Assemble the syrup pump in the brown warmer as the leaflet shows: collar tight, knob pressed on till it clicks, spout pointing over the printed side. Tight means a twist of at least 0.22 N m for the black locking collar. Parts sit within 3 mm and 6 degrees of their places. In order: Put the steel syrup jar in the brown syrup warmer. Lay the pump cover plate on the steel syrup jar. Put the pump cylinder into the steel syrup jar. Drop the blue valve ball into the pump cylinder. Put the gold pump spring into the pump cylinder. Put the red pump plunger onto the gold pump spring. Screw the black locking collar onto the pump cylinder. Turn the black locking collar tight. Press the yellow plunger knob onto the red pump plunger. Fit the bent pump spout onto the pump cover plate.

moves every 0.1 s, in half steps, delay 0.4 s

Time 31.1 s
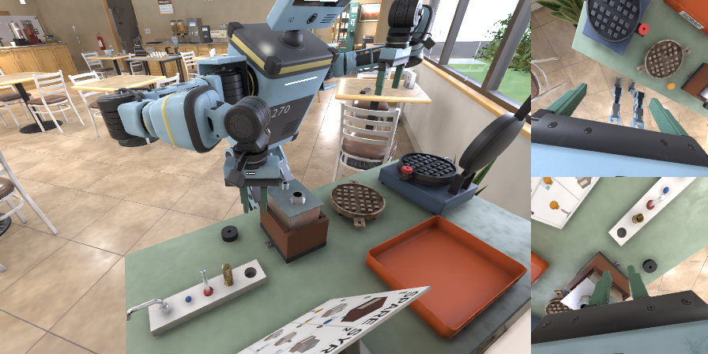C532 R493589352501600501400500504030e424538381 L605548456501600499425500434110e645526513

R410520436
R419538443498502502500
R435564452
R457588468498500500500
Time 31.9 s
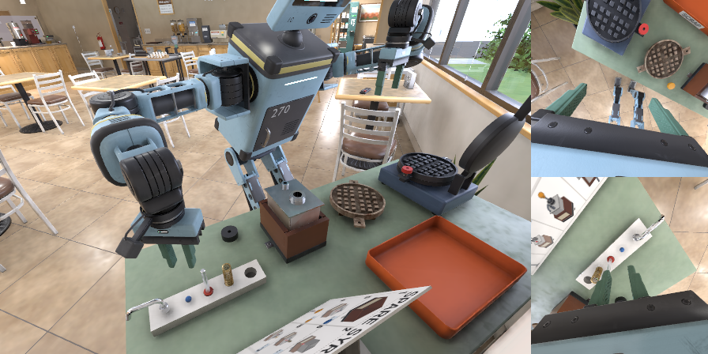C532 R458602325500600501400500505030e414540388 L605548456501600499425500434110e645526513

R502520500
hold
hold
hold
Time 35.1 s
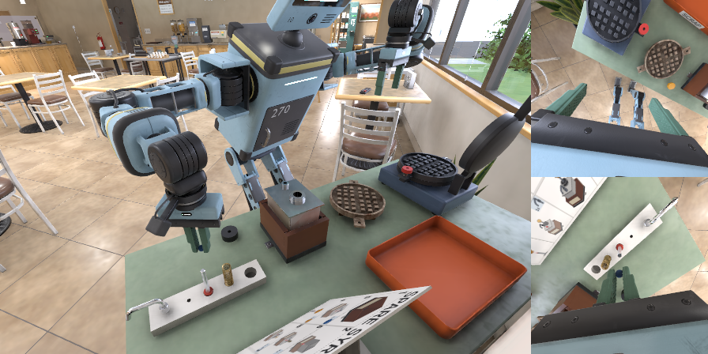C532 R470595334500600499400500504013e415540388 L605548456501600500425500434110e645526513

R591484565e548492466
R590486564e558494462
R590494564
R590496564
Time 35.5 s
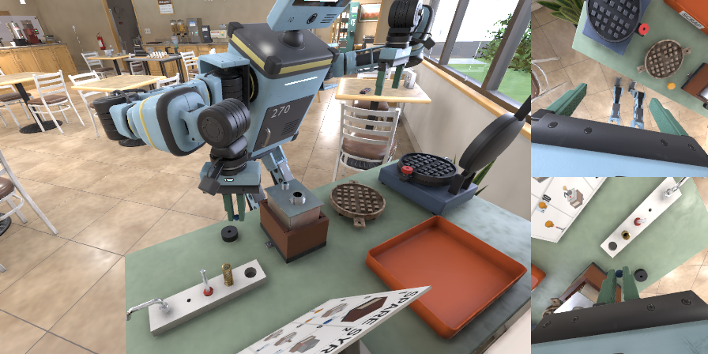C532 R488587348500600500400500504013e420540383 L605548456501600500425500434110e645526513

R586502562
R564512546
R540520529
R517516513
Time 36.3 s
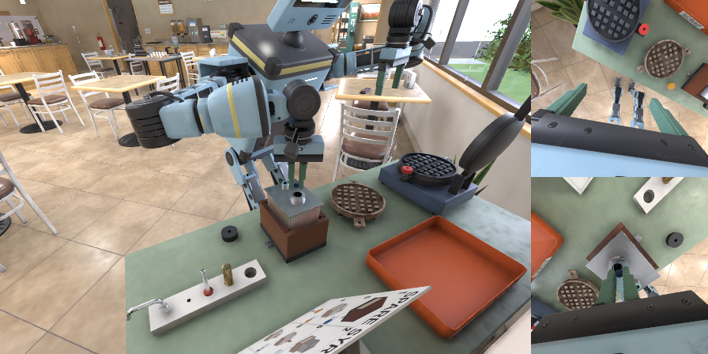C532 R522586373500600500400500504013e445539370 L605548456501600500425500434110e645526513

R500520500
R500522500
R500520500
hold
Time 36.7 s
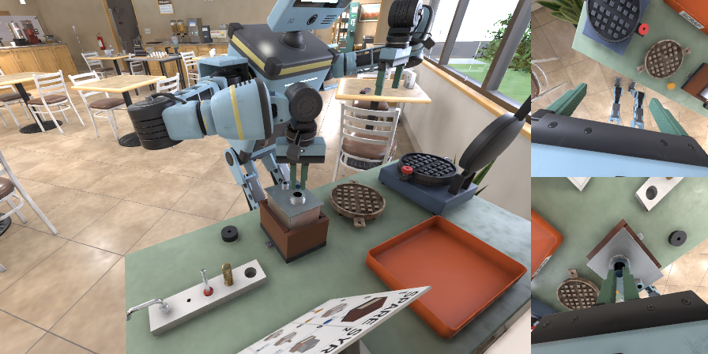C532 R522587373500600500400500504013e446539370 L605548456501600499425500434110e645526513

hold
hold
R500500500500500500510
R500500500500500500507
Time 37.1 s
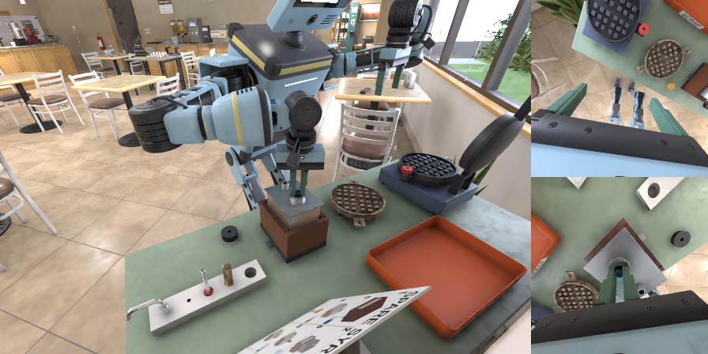C532 R522592373500600500400500504013e446541370 L605548456501600500425500434110e645526513

hold
hold
R498490498
R493468493
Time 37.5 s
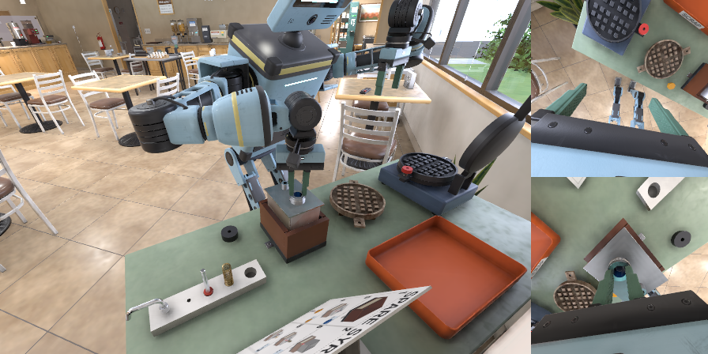C532 R522591373500600500400500504022e446541370 L605548456501600499425500434110e645526513

R473462479500500500518
R444476454
R422498436
R415516431
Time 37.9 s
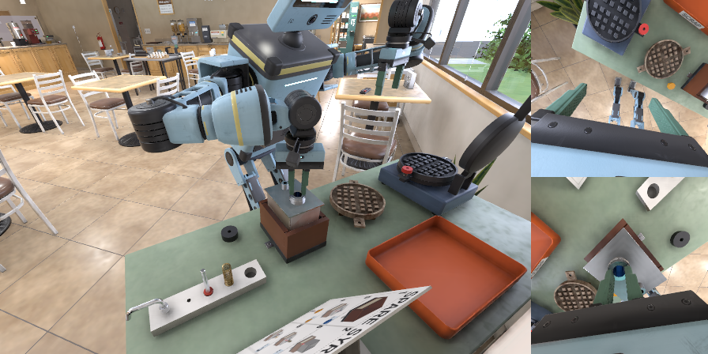C532 R522588373500600500400500504020e445540370 L605548456501600500425500434110e645526513

R417528433e438502535
R420534435e445498533
R420538435
R422542434
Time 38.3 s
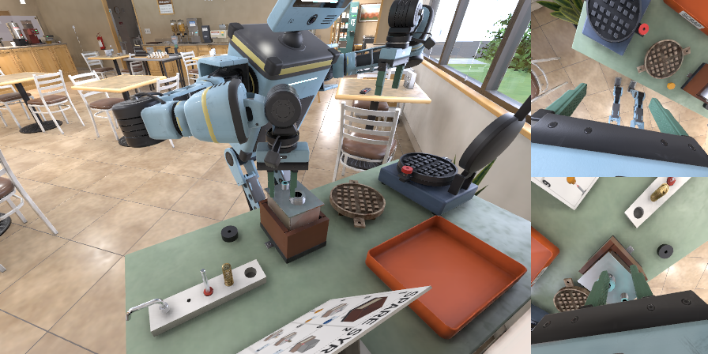C532 R509586362500600500400500504038e436540374 L605548456501600499425500434110e645526513

R426550437
R429560443
R444560456
R469552476
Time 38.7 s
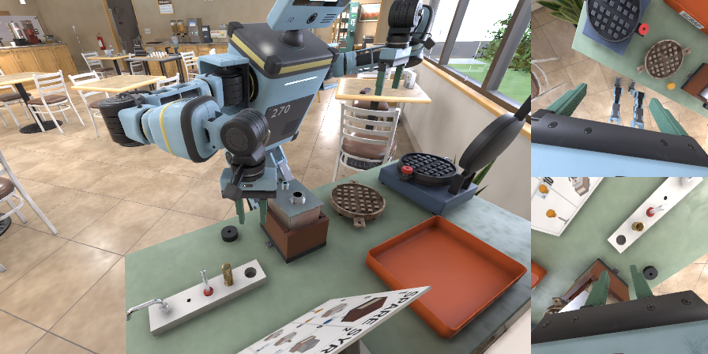C532 R492594347500600500400500504038e424540381 L605548456501600499425500434110e645526513

R488536490
R497516496
hold
hold
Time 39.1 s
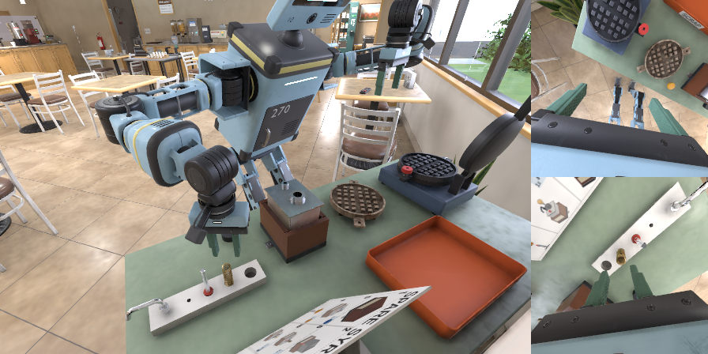C532 R479606336500600501400500504038e420542384 L605548456501600499425500434110e645526513

R502514500
R502528500
R500534500
R500530500
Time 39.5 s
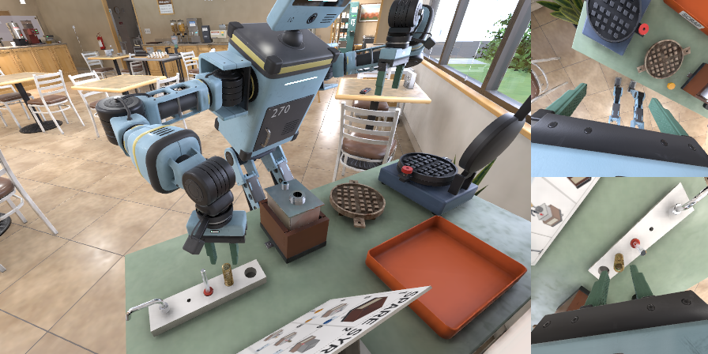C532 R478610336500600500400500504038e420542384 L605548456501600499425500434110e645526513

R500518500
hold
hold
R500500500500500500462
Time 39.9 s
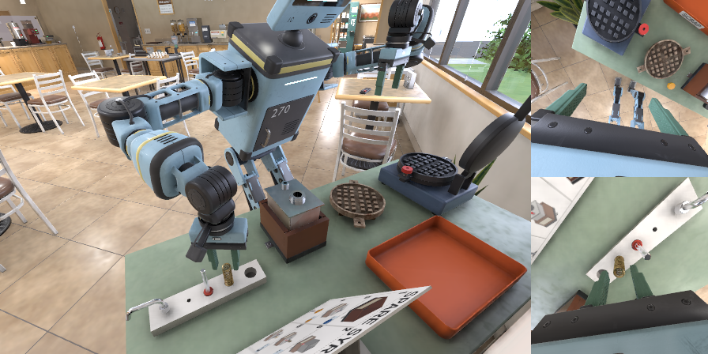C532 R478615335500600500400500504038e420543384 L605548456501600499425500434110e645526513

hold
hold
hold
hold
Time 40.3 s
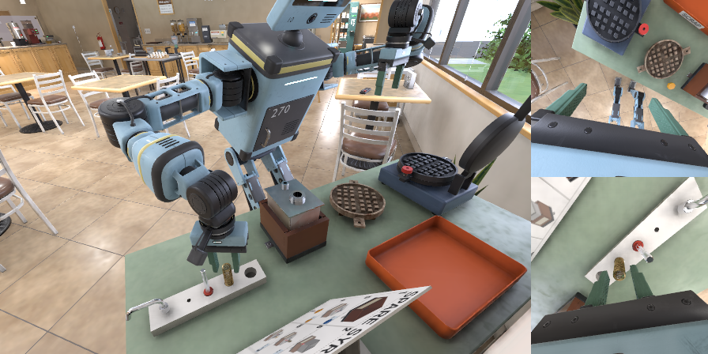C532 R478617335500600500400500504038e421544383 L605548456501600499425500434110e645526513

hold
R500480502
R500456502
R502428502
R507412505
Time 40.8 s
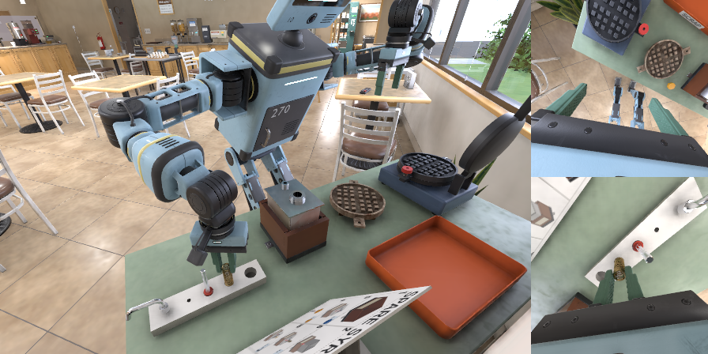C532 R478617335500600500400500504020e421544383 L605548456501600499425500434110e645526513

R517406513
R529408523
R541414533
R551422541
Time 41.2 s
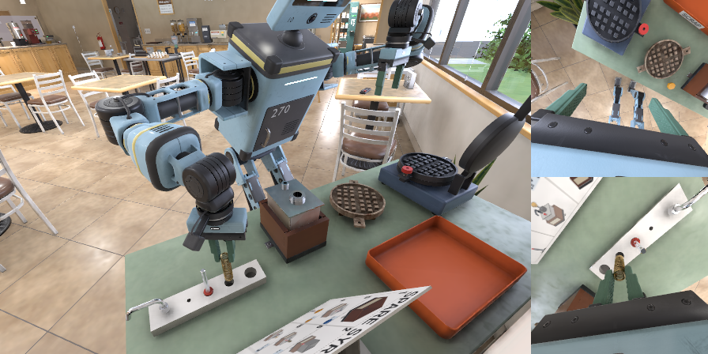C532 R478605336500600500400500504020e419542384 L605548456501600500425500434110e645526513

R561436549e526486478
R566448554e530486478
R571456559e538488474
R573466561e549490470
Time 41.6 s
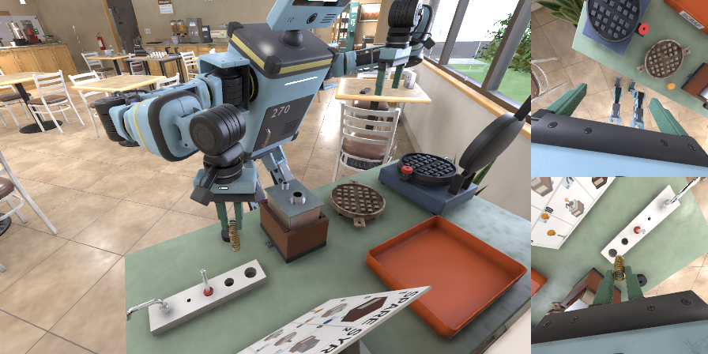C532 R485586342500600500400500504020e420540383 L605548456501600500425500434110e645526513

R578470562e555488469
R578476562e559490470
R576482562e560490472
R571490559e562490475
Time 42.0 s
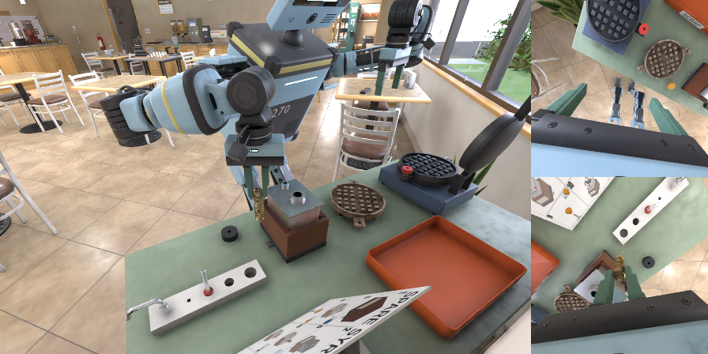C532 R500575354500600500400500504020e428537379 L605548456501600500425500434110e645526513

R554504544e547498482
R532516526e525502491
R513516512
R505504503
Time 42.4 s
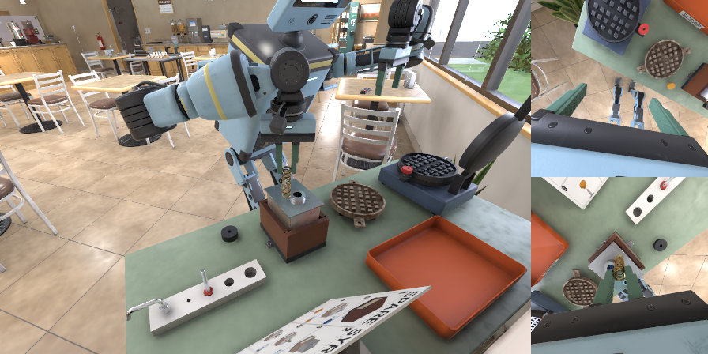C532 R516570368500600500400500504020e440535372 L605548456501600500425500434110e645526513

hold
hold
hold
R500504498
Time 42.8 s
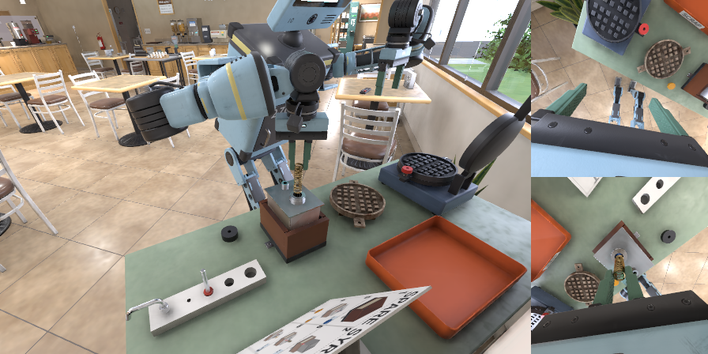C532 R522572373500600500400500504020e448535370 L605548456501600500425500434110e645526513

R500508498
R500510500
R498510500
R498510500
R500512500
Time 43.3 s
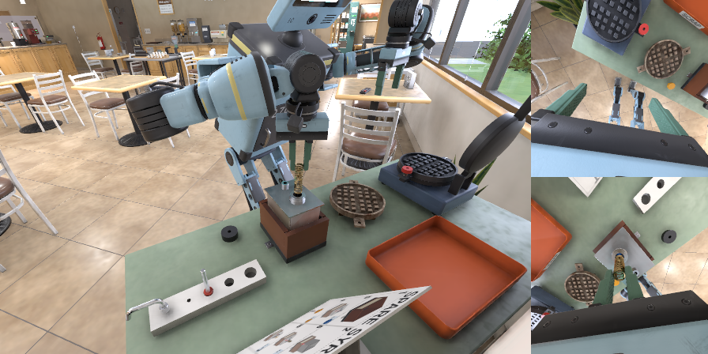C532 R522573373500600500400500504020e448535370 L605548456501600499425500434110e645526513

R500512500
R500508500
hold
hold
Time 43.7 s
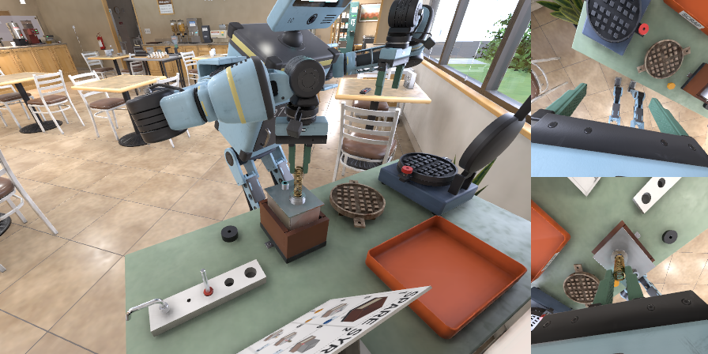C532 R522575373500600500400500504020e447536370 L605548456501600499425500434110e645526513

R500512500
R500524500
R500538500
R500546500
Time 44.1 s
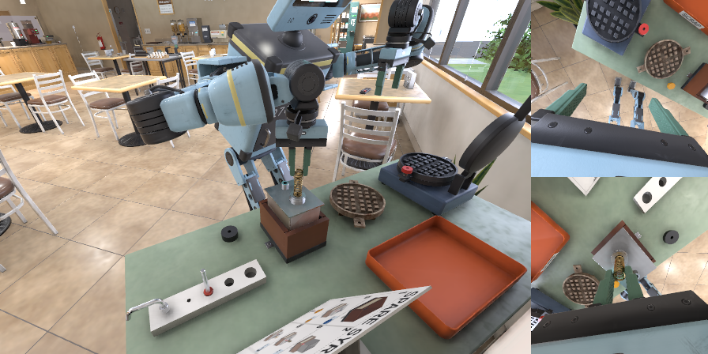C532 R522576373500600500400500504020e447536370 L605548456501600500425500434110e645526513

R500548500
R500544500
R500534500
R500524500
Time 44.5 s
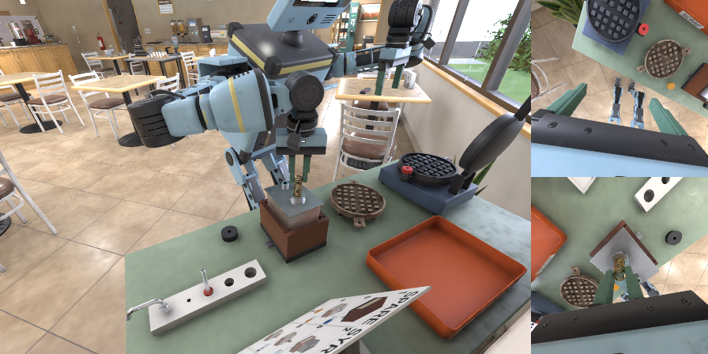C532 R522582373500600500400500504020e447538370 L605548456501600499425500434110e645526513

hold
hold
R500500500
hold
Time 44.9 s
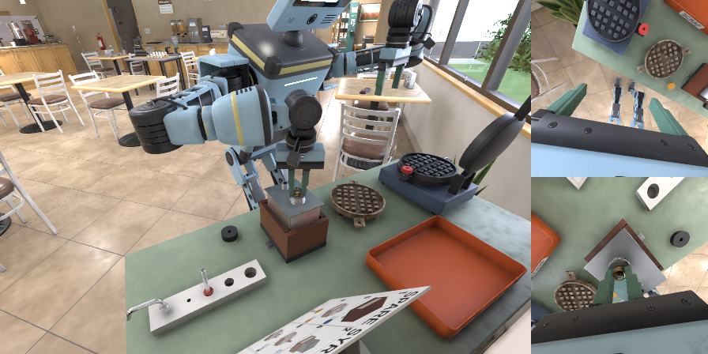C532 R522591373500600500400500504020e446542370 L605548456501600499425500434110e645526513

R500500500500500500510
hold
hold
hold
R500496500
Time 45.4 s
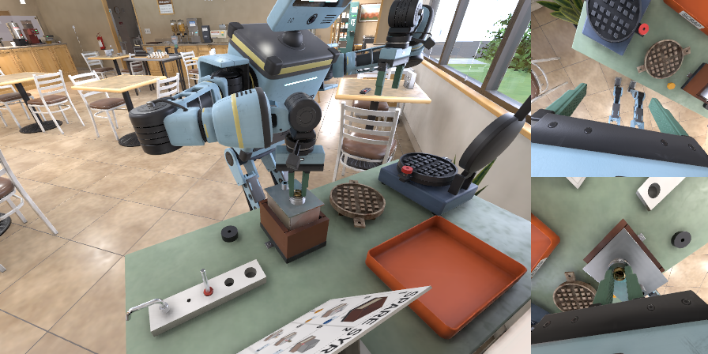C532 R522592373500600500400500504020e446542370 L605548456501600499425500434110e645526513

R497480496
R488464490500500500497
R460466471e462484514
R433478450e440486524
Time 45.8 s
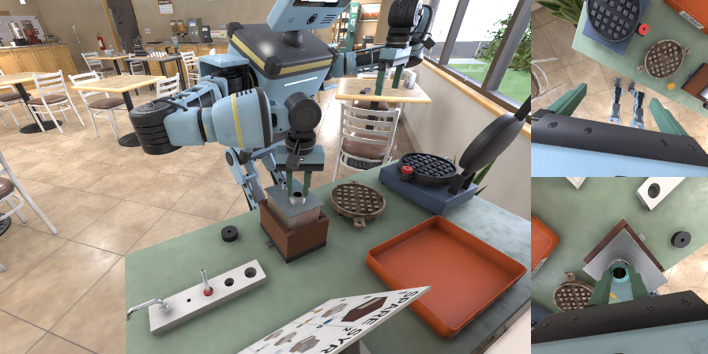C532 R522592373500600500400500504030e446542370 L605548456501600499425500434110e645526513

R418494437e433494532
R414508436
R414520438
R416524439
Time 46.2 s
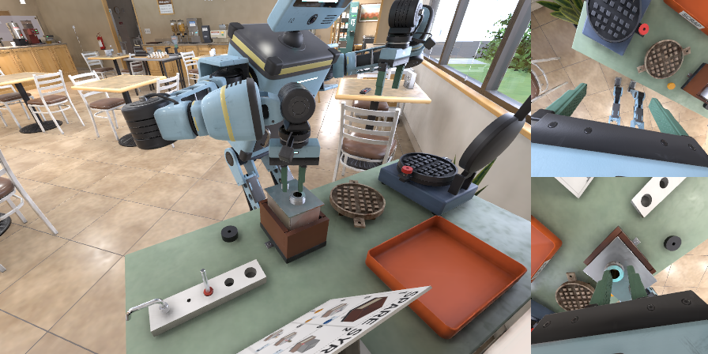C532 R516586368500600500400500504027e442540371 L605548456501600500425500434110e645526513

R418524437
R418528437
R418530439
R418532439
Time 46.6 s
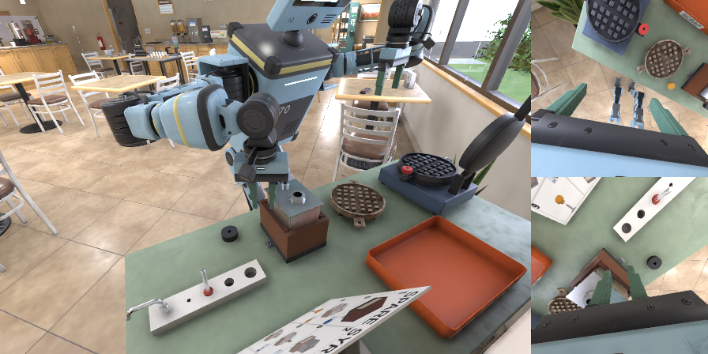C532 R498588354500600500400500504027e427540379 L605548456501600499425500434110e645526513

R423538442
R430542447
R447540462
R469534478
